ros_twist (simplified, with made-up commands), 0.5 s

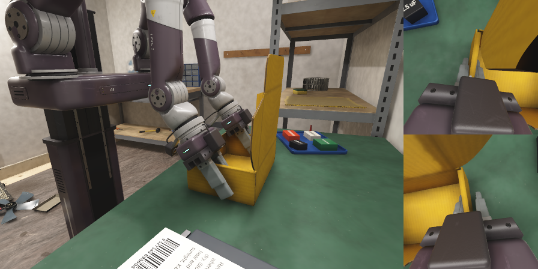R 501 -152 895, 59 -2 -81, -4 -100 0, 25. L 505 79 895, 59 -2 -81, -3 -100 -1, 13. Base. Camera 624 -515 1126, -42 86 -29, 90 43 -2

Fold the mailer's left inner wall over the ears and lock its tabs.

right_twist: {linear: {x: -0.003, y: 0.001, z: 0.002}, angular: {x: 0.00, y: 0.00, z: 0.00}}
right_gripper: {position: 0.024}
left_twist: {linear: {x: -0.003, y: 0.000, z: 0.002}, angular: {x: 0.00, y: 0.00, z: 0.00}}
left_gripper: {position: 0.004}
cmd_vel: {linear: {x: 0.082, y: 0.001}, angular: {z: 0.006}}
